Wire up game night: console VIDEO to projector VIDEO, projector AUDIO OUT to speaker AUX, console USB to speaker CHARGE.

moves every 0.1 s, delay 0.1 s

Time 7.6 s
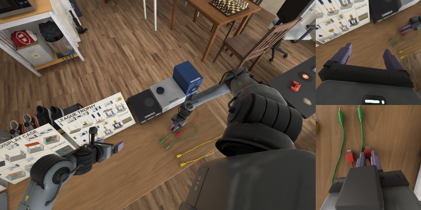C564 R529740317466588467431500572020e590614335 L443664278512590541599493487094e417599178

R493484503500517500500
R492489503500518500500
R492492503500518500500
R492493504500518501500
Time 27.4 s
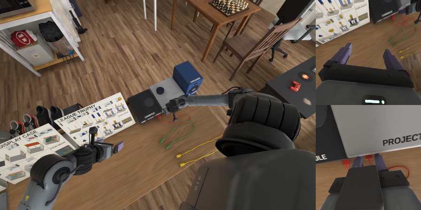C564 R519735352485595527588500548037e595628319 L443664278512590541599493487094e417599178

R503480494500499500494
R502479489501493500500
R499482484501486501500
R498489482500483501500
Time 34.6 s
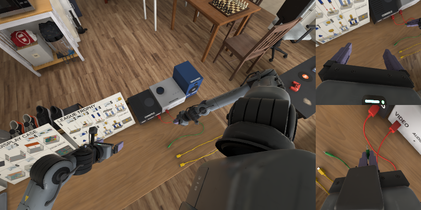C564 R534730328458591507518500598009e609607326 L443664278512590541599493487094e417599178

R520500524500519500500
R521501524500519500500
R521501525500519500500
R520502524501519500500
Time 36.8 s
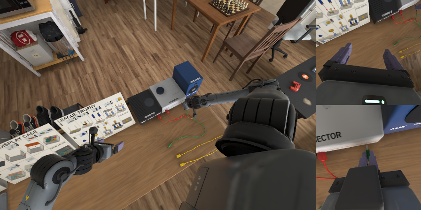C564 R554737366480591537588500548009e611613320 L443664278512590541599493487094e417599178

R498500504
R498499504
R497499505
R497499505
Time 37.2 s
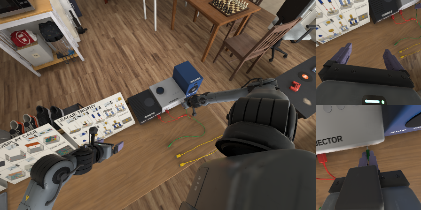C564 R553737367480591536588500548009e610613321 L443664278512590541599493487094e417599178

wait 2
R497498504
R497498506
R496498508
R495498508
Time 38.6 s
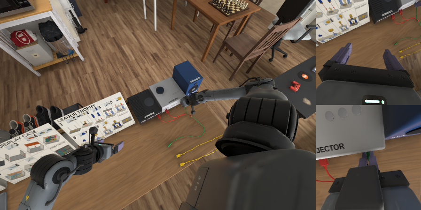C564 R552737370481592535588499548009e608614322 L443664277512590541599493487094e417599178

R497498506
R498499502503500502517
R499499501
hold
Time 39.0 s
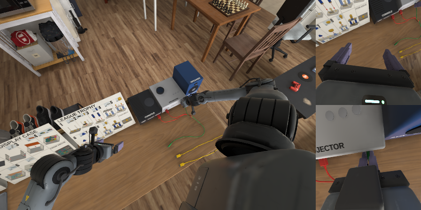C564 R552737370480591537588499548009e609614321 L443664278512590541599493487094e417599178

hold
hold
hold
R501499499
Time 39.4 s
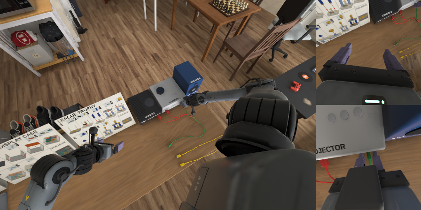C564 R552736370480591537588500548026e609614321 L443664278512590541599493487094e417599178

R502489496
R503479491500499500505
R501478482500493500500
R495482474500486500500e507474512
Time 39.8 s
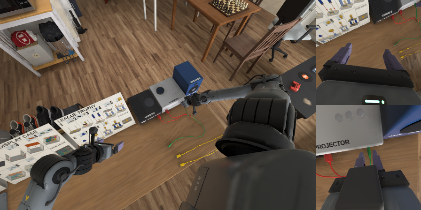C564 R553730367479591537587500550026e612609322 L443664278512590542599493487094e417599178

R491489472500482500500
R490495474500482500500
R489498473499482500500
R489498473499481500500
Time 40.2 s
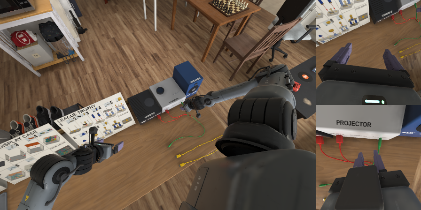C564 R549726357471591531573499569031e614601326 L443664278512590542599493487094e417599178

R489497474500481500500
R490497473500481500500
R490498473500481500500
R490498474500481500500
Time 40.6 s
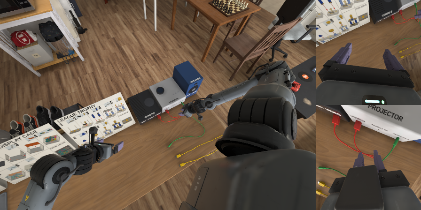C564 R545725344464591521550499587031e613598328 L443664278512590541599493487094e417599178

R490499474499481500500
R490499474499481501500
R491500474500482500500
R492500473500482500500
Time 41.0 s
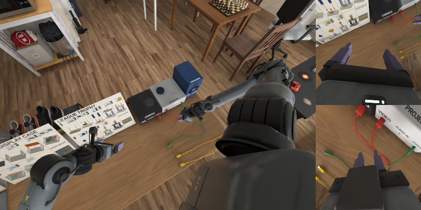C564 R540724331459591508519500598031e612598330 L443664278512590541599493487094e417599178

R491500473500481500500
R491500474500481500500
R491501474499482500500
R491501474499481500500
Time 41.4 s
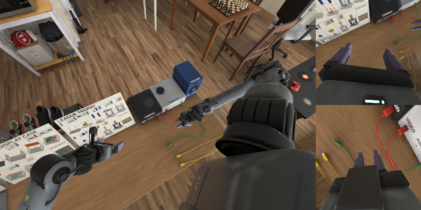C564 R535724320458591496490499600031e610600330 L443664278512590541599493487094e417599178

R492501473500481500500
R493502474500481500500
R493503474500481500500
R492502474500482500500
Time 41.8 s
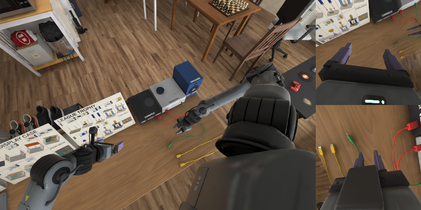C564 R532725308461591484462500592031e608604330 L443664278512590541599493487094e417599178

R492502473499482500500
R492502474499481500500
R493503477500482499500
R494504479500485499500
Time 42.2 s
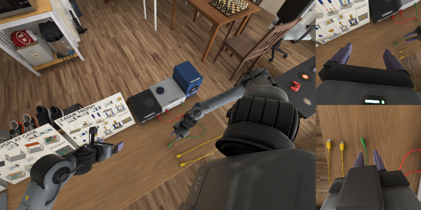C564 R529726298466591475440500580031e605609329 L443664278512590541599493487094e417599178

R495507484500490500500
R496510489500494500500
R497507494
hold
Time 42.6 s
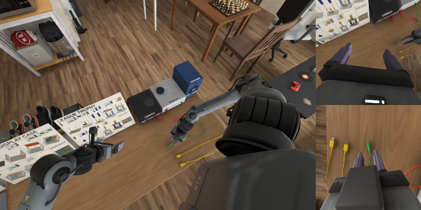C564 R526729290471591469427500568031e601616327 L443664278512590541599493487094e417599178

hold
hold
R498511498500501500494
R495522496
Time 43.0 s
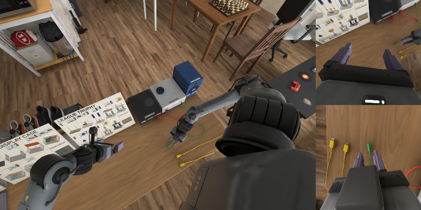C564 R526730290472591470427500568031e601616326 L443664278512590541599493487094e417599178

R493525494
R494523495
R496519495
R496515496
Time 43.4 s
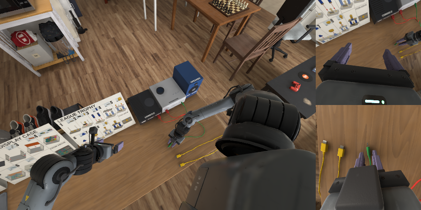C564 R523741287471591470427500569025e598624321 L443664278512590541599493487094e417599178

R497508498
hold
hold
R501500500500501500475
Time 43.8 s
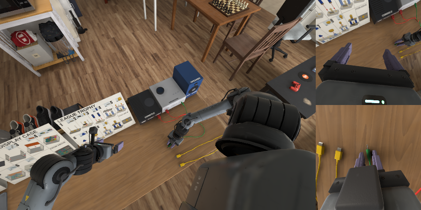C564 R522744287471591470427500569025e596628319 L443664278512590541599493487094e417599178

hold
hold
hold
R500500500
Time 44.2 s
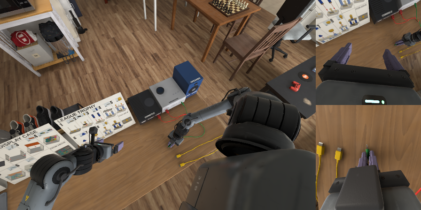C564 R522744287471591470428500570010e596627319 L443664278512590541599493487094e417599178

hold
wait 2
R500488501500503500500
R502477503500507500500
R510475508500512500500
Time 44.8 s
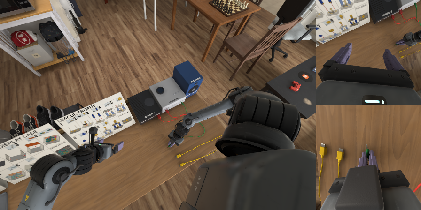C564 R522742287470591471429500571009e597626319 L443664278512590541599493487094e417599178

R516477513500516500500
R521482517500518501500
R523486518500519501500
R524488518500519500500
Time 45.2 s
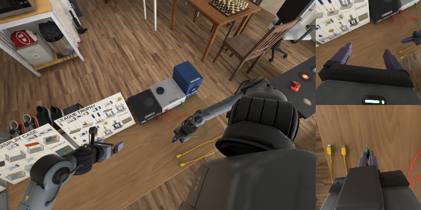C564 R530731293464591479450500587009e606615323 L443664278512590542599493487094e417599178

R524488519500518500500
R524488520500518501500
R524489521500518501500
R524491522500518500500
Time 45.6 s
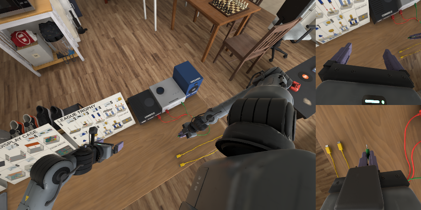C564 R540726300460591489473500596009e613603325 L443664278512590542599493487094e417599178

R523492523500518500500
R522494525501518500500e500482509
R522496527501519500500e494483514
R521497529500519500500e491485515
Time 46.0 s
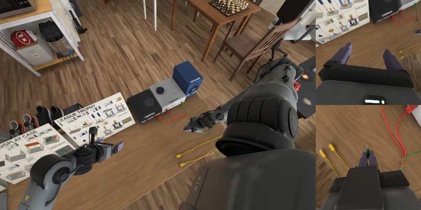C564 R550722311458591500501500600009e615594329 L443664278512590542599493487094e417599178

R520499530500518500500e490488514
R520501532500518500500e491492511
R519502534500518500500e492494509
R518504536500518499500e493496507
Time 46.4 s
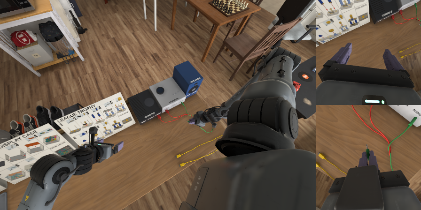C564 R561722326460591513533501594009e611589335 L443664278512590541599493487094e417599178

R517506538500518499500e496500503
R517507539500519500500
R517508540501519500500
R517509539501518500500
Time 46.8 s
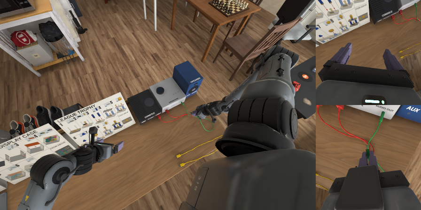C564 R567724341465591523555501583009e609588336 L443664278512590541599493487094e417599178

R516509540500518500500
R514509541500518499500
R509510541500517499500
R500513536500514500500
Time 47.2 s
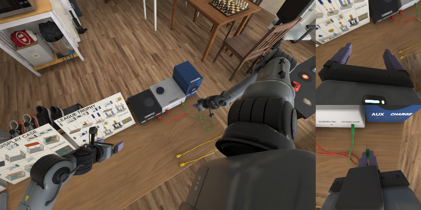C564 R575729361474591533578500562009e609591335 L443664278512590541599493487094e417599178

R492514532500510500500
R488514528500508500500
R487512525500506500500
R490508517500503499500
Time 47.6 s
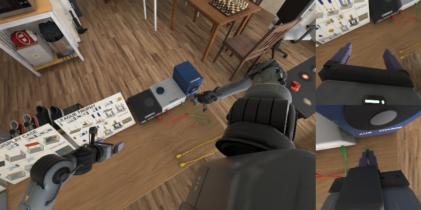C564 R572734374478591536586501550009e608600331 L443664278512590541599493487094e417599178

R494503511
R498500506
hold
R500500500
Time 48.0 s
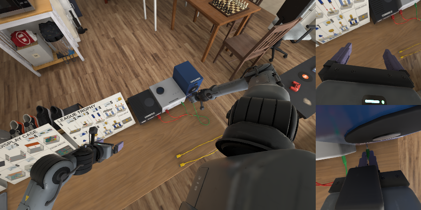C564 R569736380480591537588500548009e606604331 L443664278512590541599493487094e417599178

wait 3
R499500502500501500500
R499500503
R498499504
R498499504
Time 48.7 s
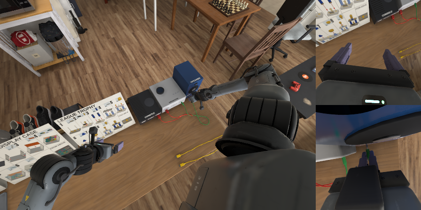C564 R569737380480591537588500547009e606605331 L443664278512590541599493487094e417599178

R497499505
R497499506
hold
R498499504501500501500
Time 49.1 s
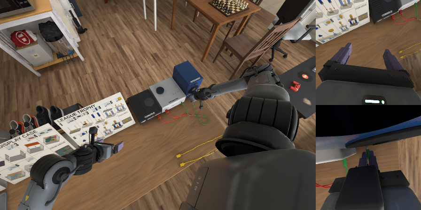C564 R569736381481591536588500547009e605605331 L443664278512590541599493487094e417599178

hold
hold
R497498505
R496498507
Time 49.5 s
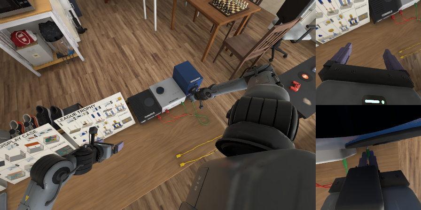C564 R569736381480591536588500547009e605605331 L443664278512590541599493487094e417599178

R495498509
R496498508
R495498509
R494497511
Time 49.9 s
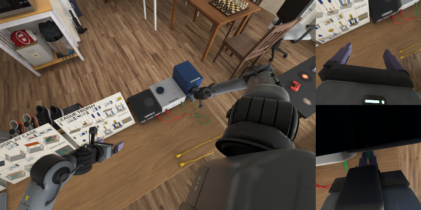C564 R568736382480591536588500548009e605605332 L443664277512590541599493487094e417599178

R493497512
R493496514
R492496514
hold
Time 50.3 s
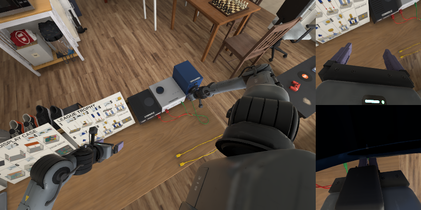C564 R567736383481592535588500548009e604605332 L443664277512590541599493487094e417599178

R494496511
hold
hold
R497498506
R499499502503500501517
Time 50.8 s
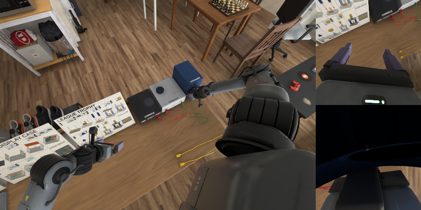C564 R567737384481592535588500548009e604606332 L443664277512590541599493487094e417599178

R499500502
R499500502
hold
hold
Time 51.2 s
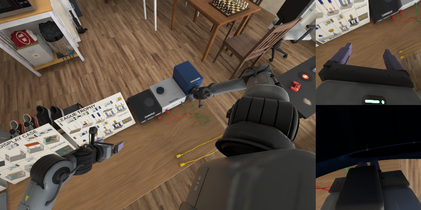C564 R567737384480591537588500548021e605606331 L443664278512590541599493487094e417599178

hold
R501498499
R503488496
R503479490500499500510
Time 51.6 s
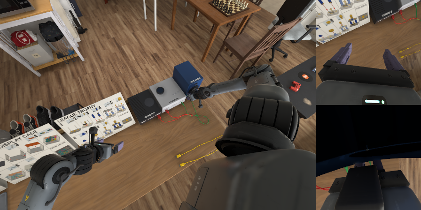C564 R568736383480591537588500547026e605606331 L443664278512590541599493487094e417599178

R500478475500494500500
R494482461500488501500
R491489452500484501500
R488494451501482501500
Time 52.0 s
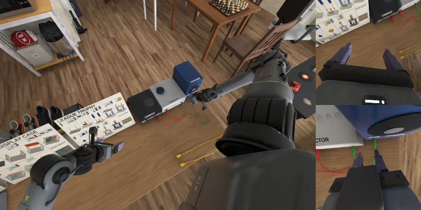C564 R566727371475591535581500558036e607593336 L443664278512590541599493487094e417599178

R487497449501481501500
R487497449500481501500
R488497449500481501500
R488498450500481501500
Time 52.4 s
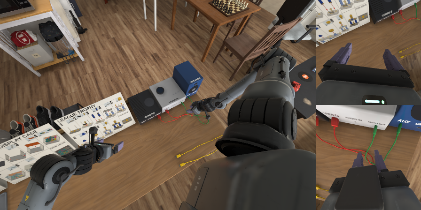C564 R561725351467590528564500577036e609590336 L443664278512590541599493487094e417599178

R488499449500481501500
R488499449500481501500
R489500450500481501500
R489500449500481501500
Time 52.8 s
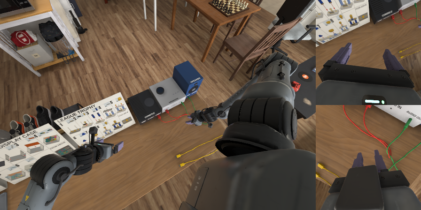C564 R555724326458589516536500593036e611593333 L443664278512590541599493487094e417599178

R489501449500481501500
R489502450500481501500
R489502450500482501500
R490502449500482501500
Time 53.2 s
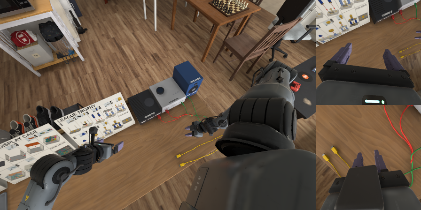C564 R550725303454589503508500600036e613598328 L443664278512590541599493487094e417599178

R491503450500481501500
R491503450500481501500
R491503453500483501500
R492504458499485501500
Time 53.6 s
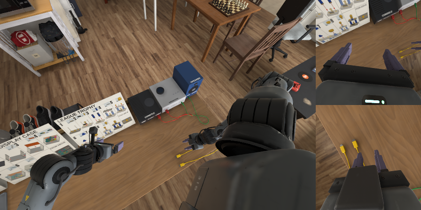C564 R546726284454588492483500598036e615606322 L443664278512590541599493487094e417599178

R492507472499490500500
R493510486500495500500
R496507495500498500500
hold
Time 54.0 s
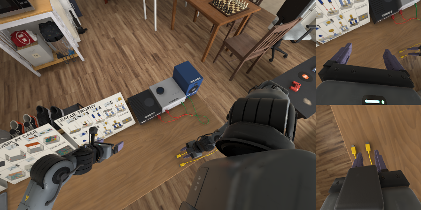C564 R543730270455588484467500594036e614613316 L443664278512590541599493487094e417599178

R500500501
hold
R499502500500500500494
R496510499
